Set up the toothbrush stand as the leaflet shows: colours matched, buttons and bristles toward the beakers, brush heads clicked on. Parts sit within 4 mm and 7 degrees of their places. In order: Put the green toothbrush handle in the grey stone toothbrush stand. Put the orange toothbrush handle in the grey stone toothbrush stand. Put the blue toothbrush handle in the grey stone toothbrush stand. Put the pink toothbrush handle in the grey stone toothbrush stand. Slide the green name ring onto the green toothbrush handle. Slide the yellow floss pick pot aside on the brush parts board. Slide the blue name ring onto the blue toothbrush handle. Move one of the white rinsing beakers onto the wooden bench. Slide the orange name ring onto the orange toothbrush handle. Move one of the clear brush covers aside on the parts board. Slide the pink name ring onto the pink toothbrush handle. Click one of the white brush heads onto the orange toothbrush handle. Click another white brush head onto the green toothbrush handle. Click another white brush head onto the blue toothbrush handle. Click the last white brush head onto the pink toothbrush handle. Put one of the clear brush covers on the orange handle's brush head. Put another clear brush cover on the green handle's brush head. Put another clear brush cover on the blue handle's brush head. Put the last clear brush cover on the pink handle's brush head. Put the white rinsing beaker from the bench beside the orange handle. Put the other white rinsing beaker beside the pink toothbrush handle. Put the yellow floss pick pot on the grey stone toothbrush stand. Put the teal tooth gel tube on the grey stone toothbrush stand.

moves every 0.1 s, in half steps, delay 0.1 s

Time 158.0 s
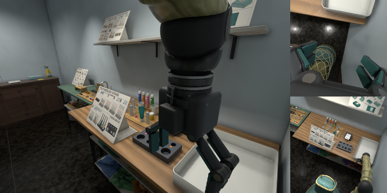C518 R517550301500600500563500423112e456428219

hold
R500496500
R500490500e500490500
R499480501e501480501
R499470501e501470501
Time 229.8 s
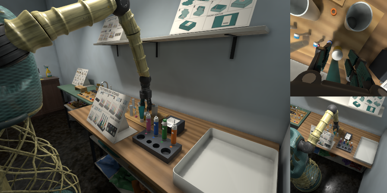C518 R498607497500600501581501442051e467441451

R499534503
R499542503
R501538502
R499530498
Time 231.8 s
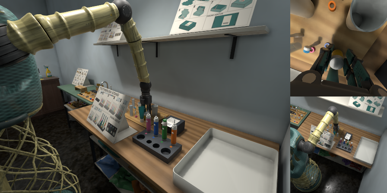C518 R498617497500600501581501442037e469450454

R531482503
R544492501
R554494501
R556494503
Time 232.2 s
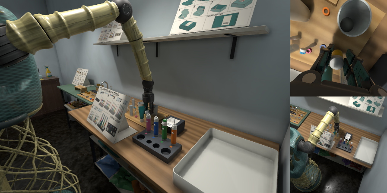C518 R508614497500600500581500442037e472451450

R538502503
R518514502
R506518501
R501516502
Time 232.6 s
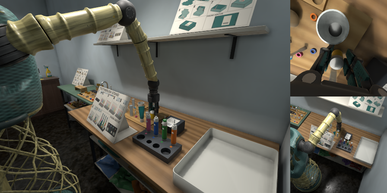C518 R513616498500600500581500442037e475455449

hold
R500502500
hold
hold
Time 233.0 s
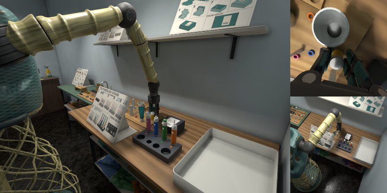C518 R514617498500600501581500442037e475456449

R497500499500500500513
hold
hold
R500498500
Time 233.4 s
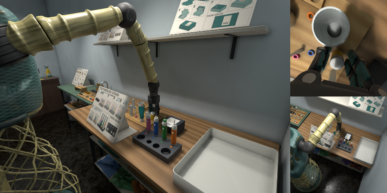C518 R513618498500600501581500442050e475456449

R500494500
R500474500
R497454499500502500500
R490450502500516500500
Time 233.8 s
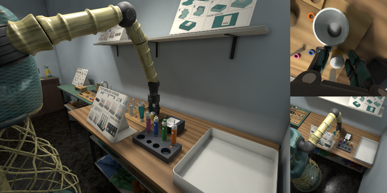C518 R514614498500600501581500442050e474452448

R481460504500532500500
R468472507500546500500e469466522
R462480512500554500500
R459486514498558501500
